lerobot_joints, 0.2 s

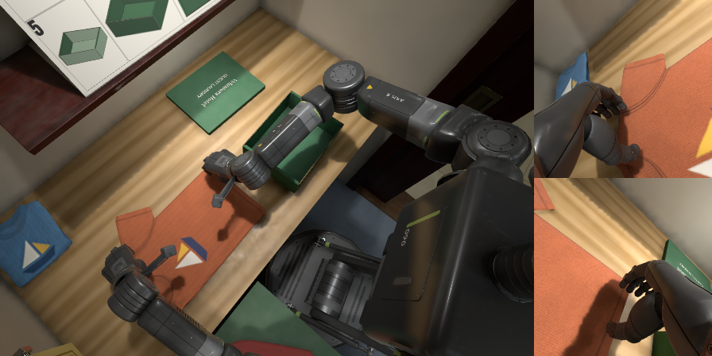R joints 69 24 -92 94 31 -78 90, 517 -63 34, 0 0 -100, 98 -19 0, 57, tips 15 11 124, 21 83 125, 4 83 125, -13 83 122, -28 85 109. L joints 33 20 -14 81 27 -72 -2, 587 245 34, 0 0 -100, -98 22 0, 57, tips 15 -10 124, 21 -83 125, 4 -83 125, -13 -84 122, -27 -86 109. Torso joints 323. Base. Camera 296 172 857, 11 -34 -93, -89 -45 6
{"right_j1.pos": 69.0, "right_j2.pos": 23.5, "right_j3.pos": -92.1, "right_j4.pos": 93.7, "right_j5.pos": 31.1, "right_j6.pos": -78.5, "right_j7.pos": 90.3, "right_grip.pos": 59, "right_thumb_x.pos": 14.7, "right_thumb_y.pos": 10.8, "right_thumb_z.pos": 124.4, "right_index_x.pos": 21.1, "right_index_y.pos": 82.8, "right_index_z.pos": 125.2, "right_middle_x.pos": 4.3, "right_middle_y.pos": 82.9, "right_middle_z.pos": 125.2, "right_ring_x.pos": -12.8, "right_ring_y.pos": 83.2, "right_ring_z.pos": 121.6, "right_little_x.pos": -27.6, "right_little_y.pos": 85.4, "right_little_z.pos": 109.2, "left_j1.pos": 33.2, "left_j2.pos": 19.6, "left_j3.pos": -14.1, "left_j4.pos": 81.3, "left_j5.pos": 26.6, "left_j6.pos": -71.5, "left_j7.pos": -2.0, "left_grip.pos": 60, "left_thumb_x.pos": 14.6, "left_thumb_y.pos": -10.4, "left_thumb_z.pos": 124.1, "left_index_x.pos": 20.8, "left_index_y.pos": -82.8, "left_index_z.pos": 125.5, "left_middle_x.pos": 3.7, "left_middle_y.pos": -82.8, "left_middle_z.pos": 125.3, "left_ring_x.pos": -12.6, "left_ring_y.pos": -83.6, "left_ring_z.pos": 121.8, "left_little_x.pos": -27.3, "left_little_y.pos": -85.7, "left_little_z.pos": 109.3, "t1.pos": 322.7, "forward.pos": 0.0, "left.pos": 0.0, "turn_left.pos": 0.0}

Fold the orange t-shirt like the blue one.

{"right_j1.pos": 67.8, "right_j2.pos": 23.3, "right_j3.pos": -92.4, "right_j4.pos": 92.6, "right_j5.pos": 29.7, "right_j6.pos": -77.3, "right_j7.pos": 90.6, "right_grip.pos": 60, "right_thumb_x.pos": 14.8, "right_thumb_y.pos": 10.6, "right_thumb_z.pos": 124.4, "right_index_x.pos": 21.0, "right_index_y.pos": 83.2, "right_index_z.pos": 125.2, "right_middle_x.pos": 4.3, "right_middle_y.pos": 83.0, "right_middle_z.pos": 125.2, "right_ring_x.pos": -12.7, "right_ring_y.pos": 83.3, "right_ring_z.pos": 121.6, "right_little_x.pos": -27.4, "right_little_y.pos": 84.5, "right_little_z.pos": 109.1, "left_j1.pos": 32.5, "left_j2.pos": 19.4, "left_j3.pos": -14.2, "left_j4.pos": 80.3, "left_j5.pos": 26.2, "left_j6.pos": -69.7, "left_j7.pos": -2.2, "left_grip.pos": 59, "left_thumb_x.pos": 14.6, "left_thumb_y.pos": -10.5, "left_thumb_z.pos": 124.2, "left_index_x.pos": 20.7, "left_index_y.pos": -83.0, "left_index_z.pos": 125.5, "left_middle_x.pos": 3.7, "left_middle_y.pos": -82.8, "left_middle_z.pos": 125.3, "left_ring_x.pos": -12.6, "left_ring_y.pos": -83.1, "left_ring_z.pos": 121.1, "left_little_x.pos": -27.5, "left_little_y.pos": -85.0, "left_little_z.pos": 109.3, "t1.pos": 322.7, "forward.pos": 0.0, "left.pos": 0.0, "turn_left.pos": 0.0}
